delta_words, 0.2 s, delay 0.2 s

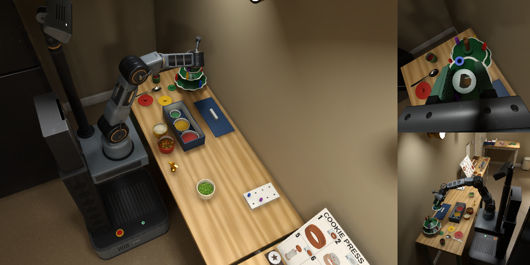R 34 1094 1334, -8 64 77, 100 1 9, 37. Base. Camera 1397, 5 79 61, 100 -6 0

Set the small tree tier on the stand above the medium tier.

R left 36 away 37 tipnear 4 ccw 15 tipright 1 close 9
